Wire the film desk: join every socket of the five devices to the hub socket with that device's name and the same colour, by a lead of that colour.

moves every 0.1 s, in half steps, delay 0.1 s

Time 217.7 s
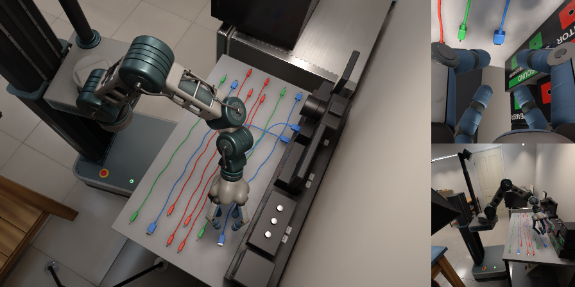C568 R511731286494581442564459435049t500466658i534500658m500534658r466500658e465638351

R493498493506536499500
R495500494506534499500
R497500494504530498500
R498500496502524498500
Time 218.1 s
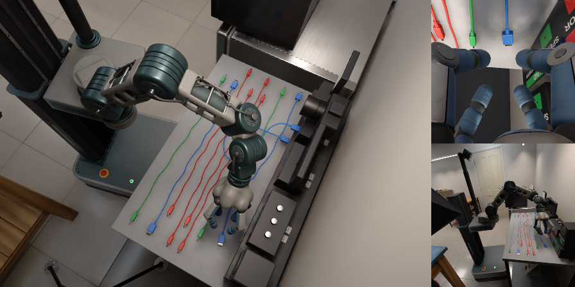C568 R509731285480584449545462419049t500466658i534500658m500534658r466500658e471643350

R498500498502518500500
R498500498502512500500
hold
hold
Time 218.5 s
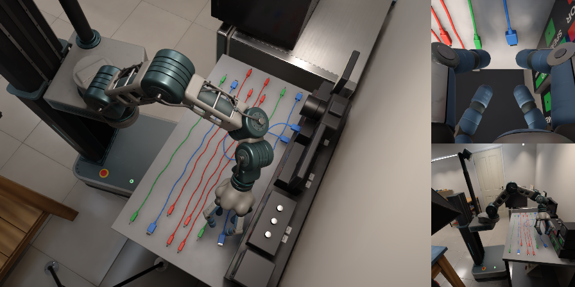C568 R509731284475585453535463414049t500466658i534500658m500534658r466500658e475646349

hold
hold
R500502498498500500500
R500504496494496503500
R499510492490492505500
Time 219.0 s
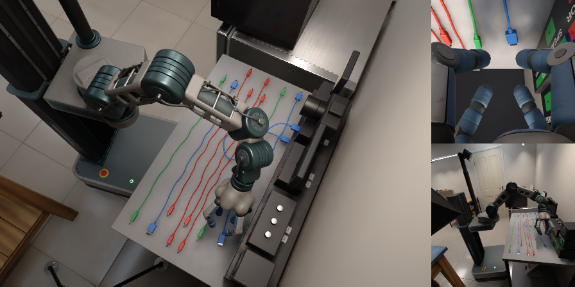C568 R509731284475585453535462414049t500466658i534500658m500534658r466500658e475646349

R499516488487488507500
R500522484483486508500
R500528482477482509500
R498530478475480509500
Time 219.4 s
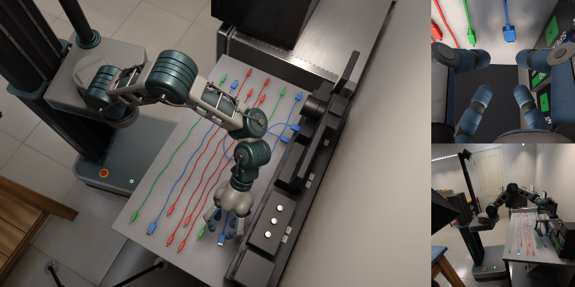C568 R509734281476579443543457421049t500466658i534500658m500534658r466500658e477648350

R498532478475480509500
R498536480475480507500
R499540486479482506500
R497542490484488504500
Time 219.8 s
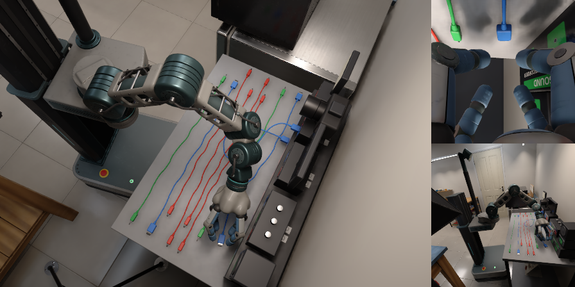C568 R509741276481565427556446437049t500466658i534500658m500534658r466500658e481653351

R497540492490494501500
R500534496
R500524500498498500500
hold
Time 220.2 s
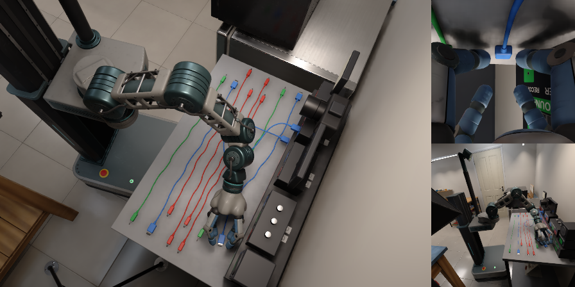C568 R508749274484559421561443445049t500466658i534500658m500534658r466500658e485659351

hold
R500504500
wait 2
R500506500t500511500i489500500m500488500r512500500
R500508500
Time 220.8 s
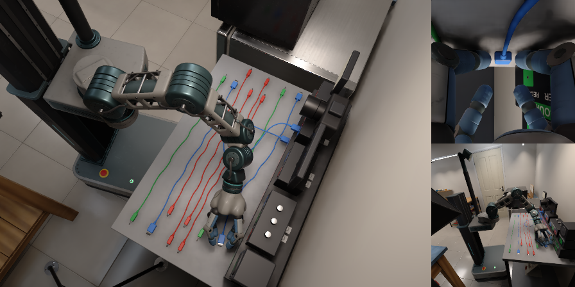C568 R508750275484558420561442446047t500468657i533500657m500533658r467500658e486660351

R500508500t500512500i488500500m500487500r513500500
R500506500t500502500i499500500r507500500
R498508500t500513492i480500489m500481489r518500489
Rt500526483i462500473m500466474r534500474
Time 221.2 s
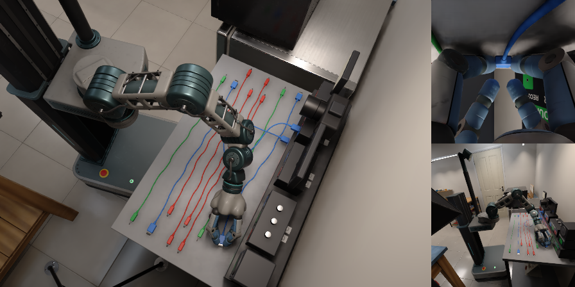C568 R508751275484558420561442446024t500476658i525500658m500519658r481500657e486661351

R500508500t500534475i452500459m500460462r540500462
Rt500533478i453500461m500468471r532500471
R498502500t500532479i454500462m500470473r531500473
R498500500
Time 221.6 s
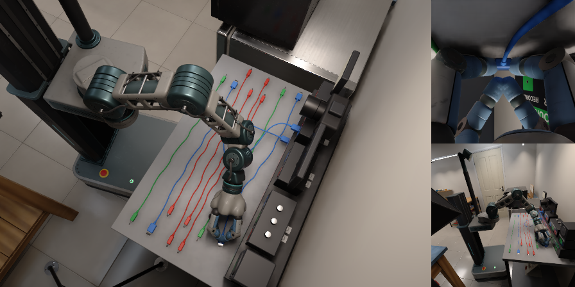C568 R508751275485558420561442446011t500478656i522500656m500508650r492500650e486662351

R498490500
R498476500
R500452500t500527483i459500469m500475479r526500479
R500434500t500523488i465500477m500481486r519500486
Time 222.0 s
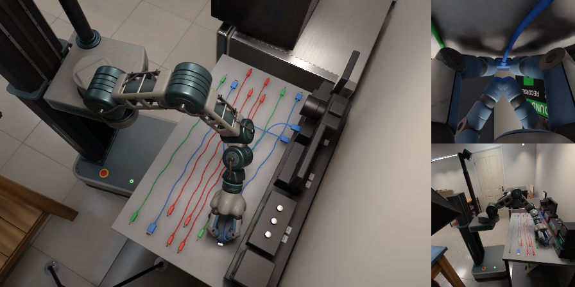C568 R508748275484559420561443446011t500478655i522500656m500508650r492500650e485660351

R500414504500496500500t500517492i472500484m500488492r513500492e459446508
R501402510500492500500t500514493i477500487m500492495r508500495e443440512
R498406520502480500500t500516492i474500485m500489493r511500493e433430517
R499422532502470502500t500520489i469500481m500484489r516500489
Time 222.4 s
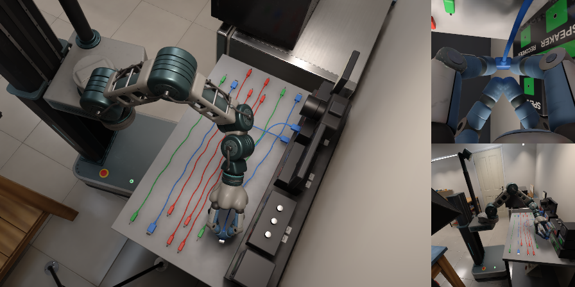C568 R508730276488559420564443449013t500477656i523500657m500509651r490500651e477649353

R502442538500466500500t500523487i464500476m500480485r521500485
R502460536500464500500t500526484i460500471m500476481r525500481
R500474536500462500500t500526485i460500472r524500482
R500480538502462500500t500520489i467500479m500483488r517500488
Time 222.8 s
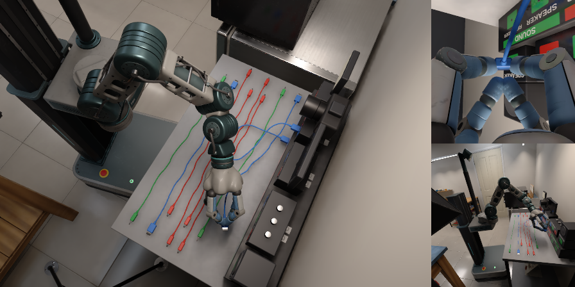C568 R509718284509559420575443467011t500478656i523500656m500509650r491500650e461635357

R500486538502464500500t500522488i464500476m500481486r520500486
R502492538502464502500t500526485i460500471m500476481r524500481
R502496538502464502500t500525485
R502496536502462500500t500520489i467500479m500483488r517500488
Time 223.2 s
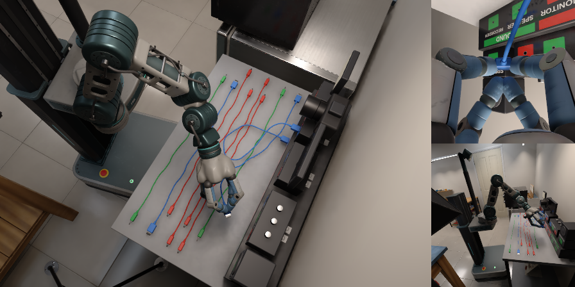C568 R510716292530560426582444488011t500478656i523500656m500509650r491500650e447629358

R502498536502462500500t500522488i464500476m500481486r520500486
R504500536502462500500t500525485i460500471m500476481r524500481
R508500533500464502500
R511500531500464502500
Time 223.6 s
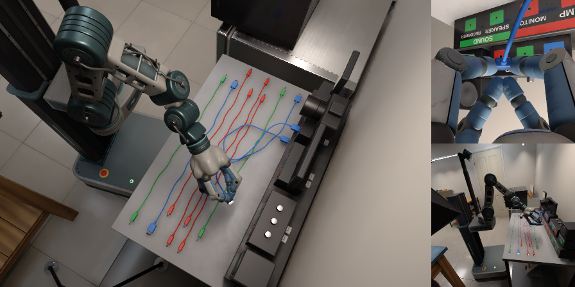C568 R511716300549561437582444510011t500478656i523500656m500508650r491500650e435626358

R515502529502462500500m500477482
R519502526502462500500
R526504519502462500500t500528483i456500466m500473477r527500477
R537506512502464502500t500531480i453500460m500469472r531500472
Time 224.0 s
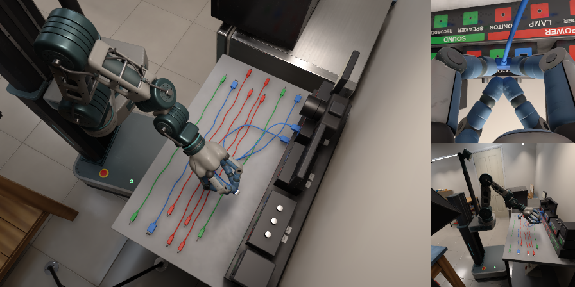C568 R515716307563561453577444531011t500478655i523500656m500508650r491500650e427625355

R546510499502470500500
R551512489500478500500
R543510485500486500500
R527506487
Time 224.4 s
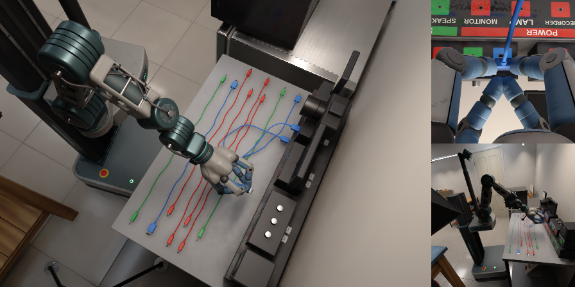C568 R526718306571562467569445546011t500479655i522500656m500508650r492500650e432628349

R511502493
Rt500527484i458500468m500475479r526500479
Rt500522488i464500475m500481485r520500485
Rt500517492i471500482m500488491r513500491
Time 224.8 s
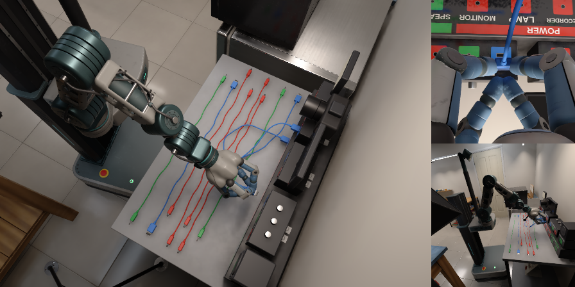C568 R528718305572562467569444546011t500478655i523500656m500508650r491500650e433629348

Rt500513494i476500486m500492495r508500495
R502504500
R506508497
R510514495
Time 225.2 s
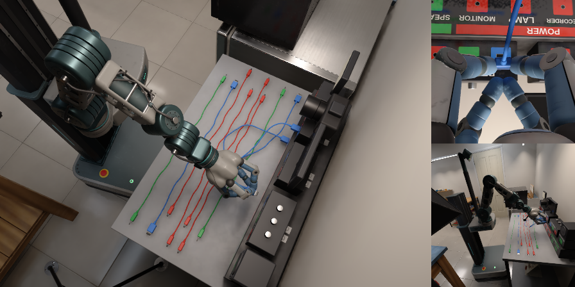C568 R528719305572562467569444546013t500478656i523500656m500509651r490500651e433629348

R513520493
R513522493
R515518492
R513512493
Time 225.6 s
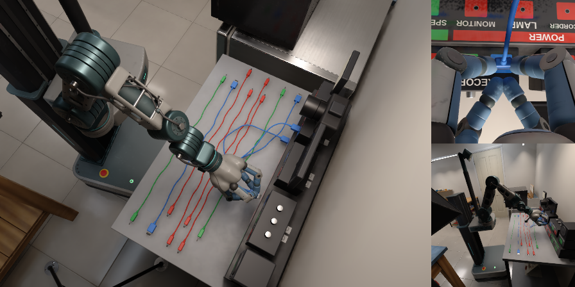C568 R531723304572562467569444546013t500478656i523500656m500509651r490500651e437631346

R511506493
R510502495
R510500495
R510500495
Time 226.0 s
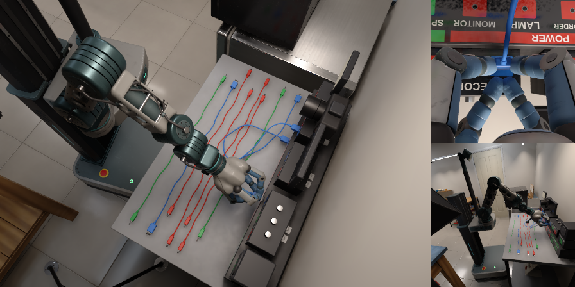C568 R533724303572562467569444546013t500478656i523500656m500509651r490500651e440632345

R510500495
R512500495
R513502495500500498500
R517502492t500516493i472500484m500489493r512500493
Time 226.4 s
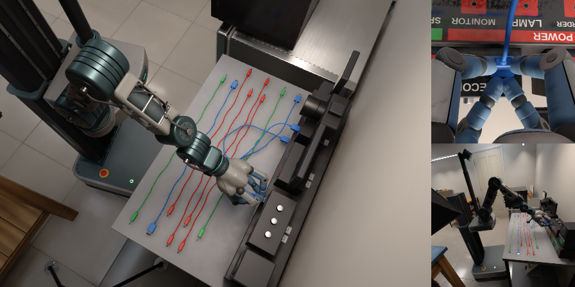C568 R535724302571562467569444546013t500478656i523500656m500509651r490500651e442633344

R521500490498500496500t500519490i468500480m500484489r516500489
R523500489497500494500t500523488i463500476m500479485r521500485
R525498487t500527484i460500472m500476481r525500481
R527498487497500494500t500529481i457500467m500472476r528500476
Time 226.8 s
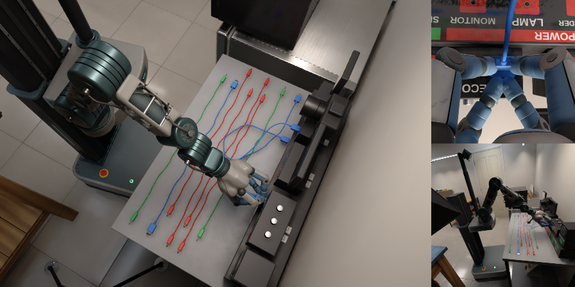C568 R536725301572561467569444546012t500478656i523500656m500509650r491500650e443634343

Rt500532478i453500462m500469472r531500472
Rt500531479
hold
Rt500531480m500470473
R517498492t500524486i462500474m500476481r524500481
R510498495t500509496i486500493m500491494r509500494
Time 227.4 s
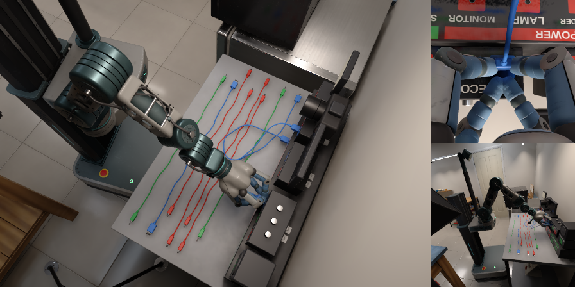C568 R537725301572561467568444546011t500479655i523500656m500508650r492500650e444634343

R500498500t500499500i501500500m500501500r499500500
R498500502t500497500i503500500m500503500r497500500
R496502504t500496500i504500500m500504500r496500500
R487498509t500491501i509500501m500515504r485500504
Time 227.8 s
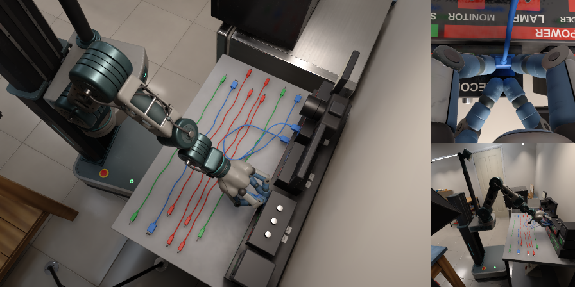C568 R537724301573559467567443547018t500475655i526500656m500512651r489500651e443634343

R471492515t500489502i510500501m500517505r483500505
R451486527500498500500t500490502i505500501m500516505r484500505
R438482539500496500500t500498501m500510503r490500503
R440478561500486502500t500502500m500506502r494500502
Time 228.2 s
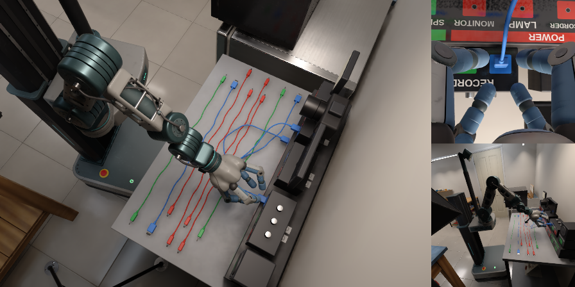C568 R529723305574559467567443548047t500463657i534500657m500529656r471500656e438631345

R450478580503474506500t500503500
R473484583503466510500m500502501r498500501
R494490579503462510500
R510494577503460510500m500501500r499500500
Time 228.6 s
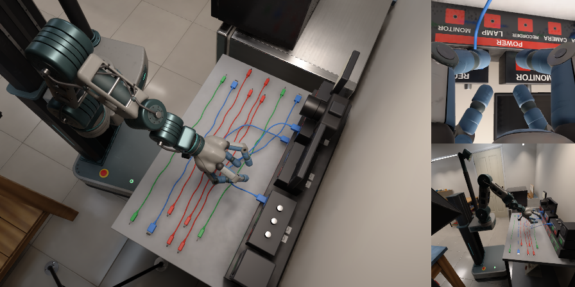C568 R520719321576563482559445559048t500466657i534500657m500533657r467500657e425626350

R512496575503460510500
R512498575501460510500
R514500575499462510500
R514504575499462510500
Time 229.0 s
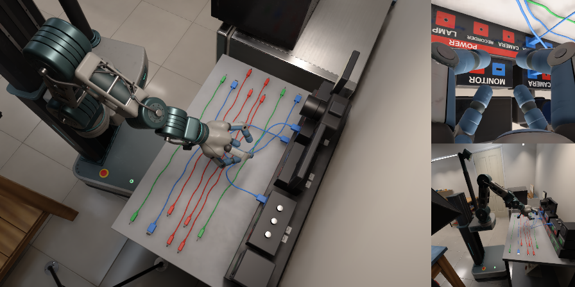C568 R523718338573568503544449573048t500466657i534500657m500533657r466500657e424626350

R514506575499460510500
R512506575499460510500
R512508575499462508500
R512512577497462508500
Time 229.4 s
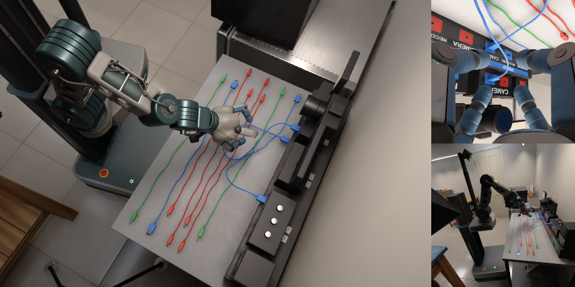C568 R525720354564573522526452584048t500466657i534500657m500533657r466500657e429627350

R512514575497462508500e540512502
R512514575497462508500e540516502
R512514577495462509500
R512518577493462509500
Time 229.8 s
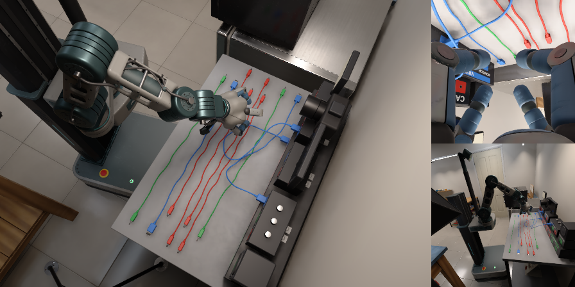C568 R527723371551578536504456590048t500466657i534500657m500533657r466500657e437629351

R512520577495462507500
R512520575495462507500
R510520573492464505500
R509520567492468505500
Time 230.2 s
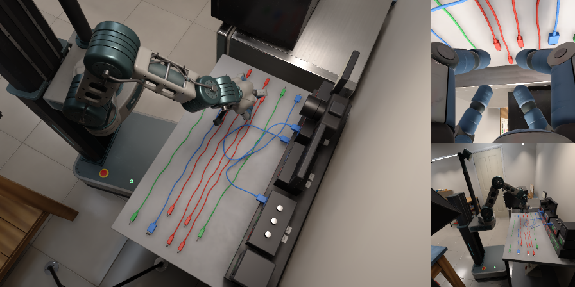C568 R529727387535582545481460590048t500466657i534500657m500533657r466500657e448632354

R506518556494472505500
R504512538496480502500
R505506524498488500500
R501502510
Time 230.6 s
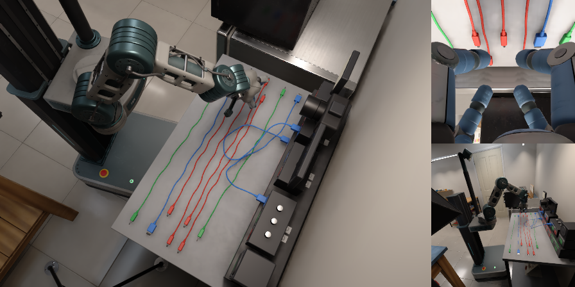C568 R530731398525585547466463586048t500466657i534500657m500533657r466500657e457635359

hold
R500500500
hold
hold
R502504502504500500500t500505500i495500500m500495500r505500500
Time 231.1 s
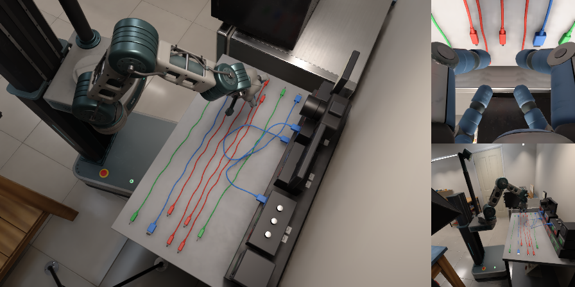C568 R531731399525585547465463586048t500466657i534500657m500533657r466500657e458635360

R502508504508500497500
R505516508512500495500t500504500i495500500
R507524511517500490500t500508497i487500495m500488495r512500495
R510534517525500487500t500501500i499500500m500499500r501500500
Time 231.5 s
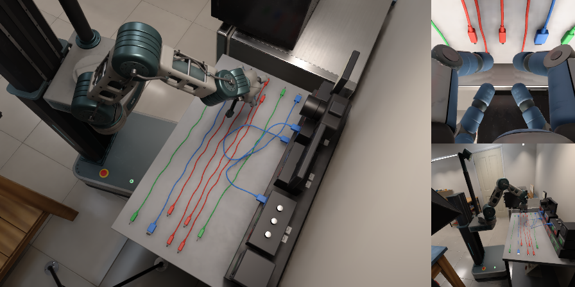C568 R531733400527581552464458583038t500471657i529500657m500529657r471500657e459637359

R512540519531500485500
R510546521531500485500
R510548519527500485500
R507548513519500490500
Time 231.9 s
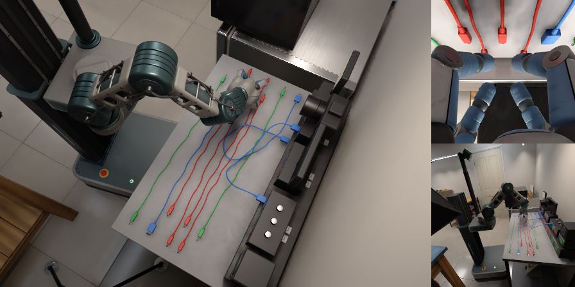C568 R534741405534566567459446573036t500472657i528500657m500527657r472500657e467646354

R505546506511500493500
R500538504506500495500
R500526502
hold
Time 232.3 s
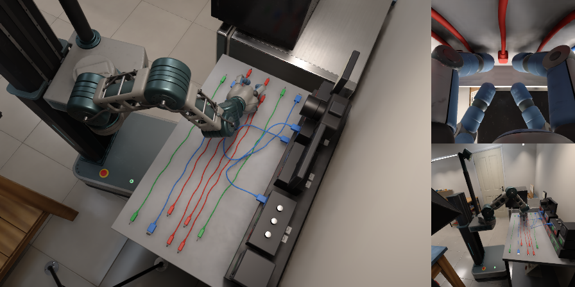C568 R535750407537559572456443569037t500472657i528500657m500528657r472500657e473656351

R500504500
hold
hold
R500506498t500511500i489500500m500489500r511500500
R500508498
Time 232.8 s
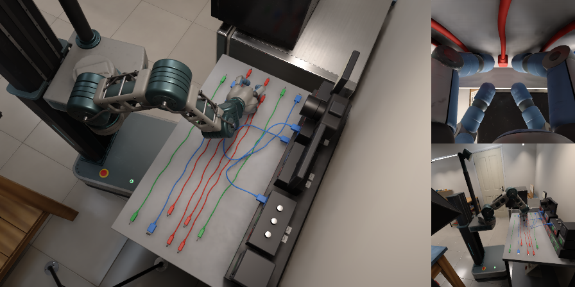C568 R535751407537559572456443569036t500473657i527500657m500528657r472500657e474657351

R500508500t500512500i489500500m500488500r512500500
R500506502t500505497i492500496m500492496r508500496
R500508502t500518488i473500481m500475482r526500482
R500510500t500529478i458500464m500462466r538500466
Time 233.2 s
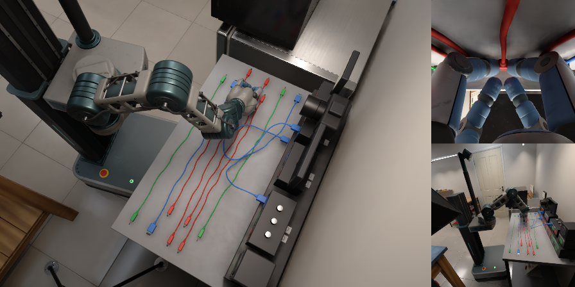C568 R535752407537559572456443569012t500482657i518500657m500513655r487500655e475658351

Rt500531476i456500460m500464466r536500466
Rt500530478i457500462m500466469r534500469
R500502500t500531478i456500461r534500469
R500500500
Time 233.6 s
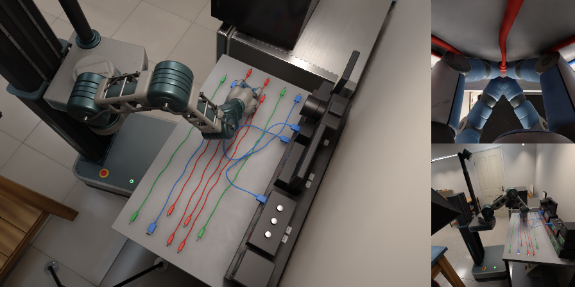C568 R535752407537559572456443569006t500484655i516500655m500508651r492500651e475658351

R500490500
R500474498t500529480i458500464m500468472r532500472
R500450500t500524484i464500472m500474479r526500479
R500430500t500519489i470500480m500480486r520500486
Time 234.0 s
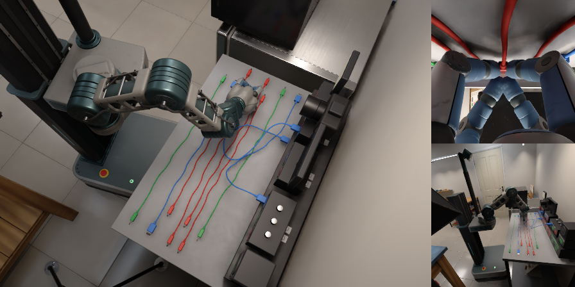C568 R535749406537559572456443569006t500484655i516500655m500508651r492500651e474656351

R499410494500502500500t500514493i477500486m500487492r513500492
R495400487500506500500i478500488m500488493r512500493
R488402467500516500500t500516491i476500485m500485490r515500490
R482414448500524502500t500520489i470500480m500480486r520500486
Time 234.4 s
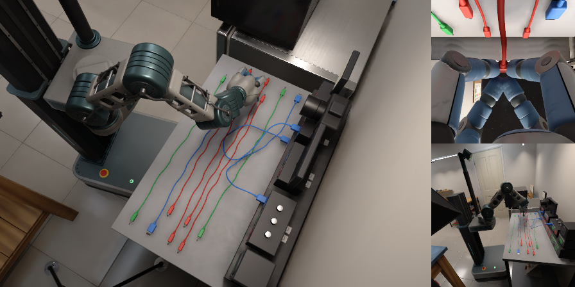C568 R534730404540559570459443571008t500483656i517500656m500509652r491500652e464644352

R478438430500532502500t500519489i471500480
R477464420500536500500i470500480
R477482418500538500500i471500481m500481487
R475494416500538500500t500514493i478500487m500488492r513500492e432484489
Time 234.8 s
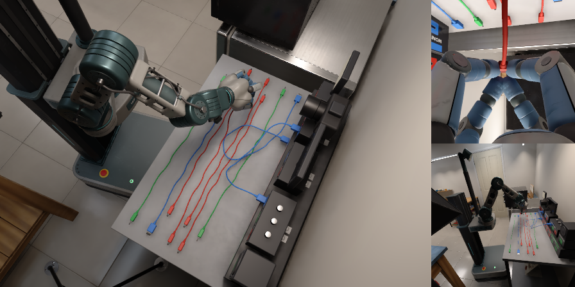C568 R530718389555559559477443579007t500483656i517500656m500509652r491500652e447633350

R475500416500538500500
R475500418500538502500
R477502418498538502500t500518490i473500483m500482488r518500488
R477502418498538500500t500516491i475500485m500485490r515500490
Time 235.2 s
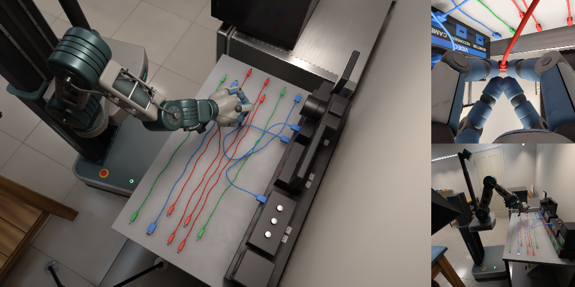C568 R525718371569560541501443582008t500483656i517500656m500509652r491500652e433630348

R475500418500538500500i476500485
R477500418500538502500t500514492i478500487m500487492r513500492
R477502418498538502500
R477502418498538502500
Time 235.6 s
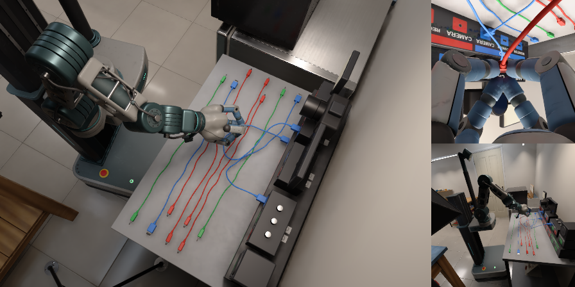C568 R520718352577560520524443579008t500483656i517500656m500509652r491500652e424627349

R475502418500538500500t500516491i475500485m500485490r515500490
R477500418500538500500
R477502418498538502500i476500485e476500505
R479502418498538502500
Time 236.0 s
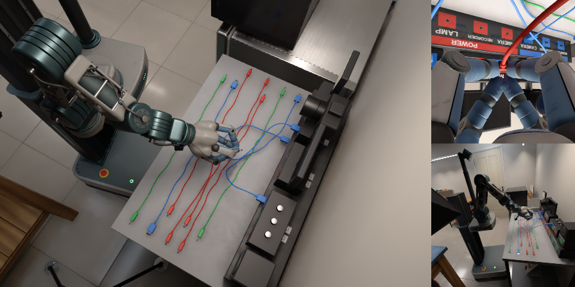C568 R515718334579561498545443569008t500483656i517500656m500509652r491500652e419626350

R481508416500538500500t500514493i478500487m500487492r513500492
R487518413500538500500t500518490i473500483m500482488r518500488
R497532414500536502500t500516491i475500485m500485490r515500490
R505542419500532502500t500520489i471500481m500480486r520500486
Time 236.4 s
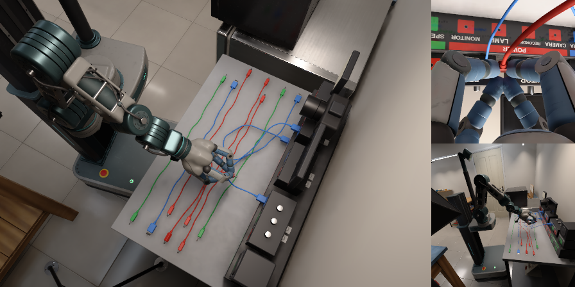C568 R512721315576561477562444555007t500483656i517500656m500509652r491500652e418626349

R517554432500524500500t500523486i466500476m500476482r524500481
R526562445498516500500t500526483i462500471m500472477r528500477
R530564461t500528480i459500465m500469472r532500472
R531560473500504500500t500531478i456500461m500466468r535500468
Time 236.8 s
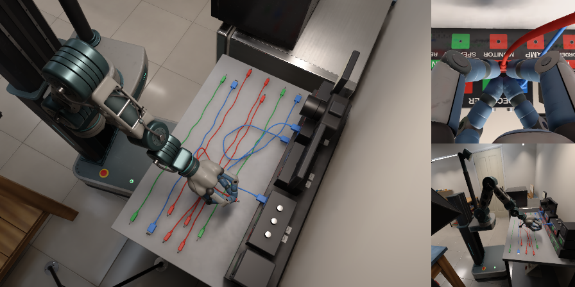C568 R516734300571562465570444544006t500484655i517500656m500508651r492500652e435634341

R523544486500502500500
R515528494i456500461
R508512499t500529480i458500464m500468472r532500471
R502506500t500524485i463500472m500474479r527500479
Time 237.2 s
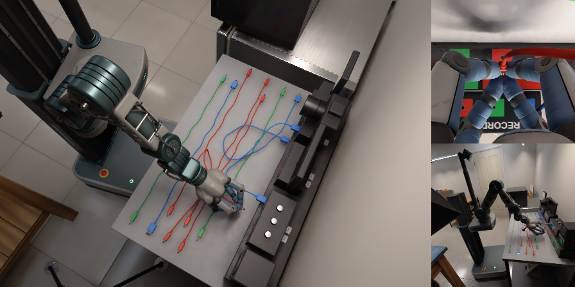C568 R520741298570562465571444544005t500484655i517500656m500508651r492500652e442638338

R500500500t500519489i470500479m500480486r520500485
Rt500514493i477500486m500487492r513500491
Rt500513493i478500487m500488492r512500492
R502502500t500514493
